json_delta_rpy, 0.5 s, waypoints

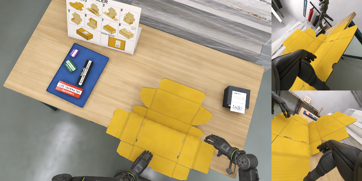R 521 -239 882, -5 17 -98, 50 86 12, 81, tips 13 -10 103, 18 89 104, 3 90 105, -11 90 102, -24 88 86. L 331 55 827, 36 -9 -93, -86 35 -37, 81, tips 13 11 103, 18 -89 104, 3 -89 105, -11 -90 102, -24 -88 86. Base. Camera 311 114 2165, 26 9 -96, 36 -93 1

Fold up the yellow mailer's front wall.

{"right": {"position": {"x": -31.1, "y": 93.3, "z": -25.9}, "rotation": {"roll": -7.1, "pitch": -4.0, "yaw": 13.7}, "thumb": {"thumb_x": -0.3, "thumb_y": 0.6, "thumb_z": 0.5}, "index": {"index_x": 0.0, "index_y": -0.1, "index_z": 0.0}, "ring": {"ring_x": 0.0, "ring_y": -0.1, "ring_z": 0.0}, "little": {"little_x": 0.0, "little_y": -0.1, "little_z": 0.0}}, "left": {"position": {"x": -83.9, "y": 23.3, "z": -23.5}, "rotation": {"roll": -7.6, "pitch": -18.3, "yaw": 4.5}, "grip": 0.99, "thumb": {"thumb_x": 0.4, "thumb_y": -0.4, "thumb_z": 0.0}, "index": {"index_x": 0.0, "index_y": 0.1, "index_z": 0.0}, "middle": {"middle_x": 0.1, "middle_y": 0.0, "middle_z": 0.0}}, "base": {"forward": -0.1, "left": 0.0, "turn_left": 0.0}}
